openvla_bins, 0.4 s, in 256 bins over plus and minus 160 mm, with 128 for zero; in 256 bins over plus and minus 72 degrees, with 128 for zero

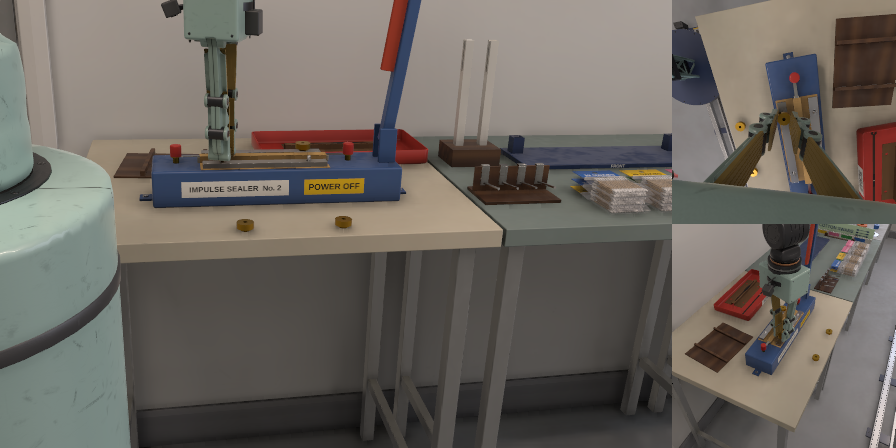R -180 -128 1172, -4 94 35, 10 -35 93, 23. Base. Camera 408, 4 -93 -36

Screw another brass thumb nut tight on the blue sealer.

128 129 128 127 150 137 18 128 128 128
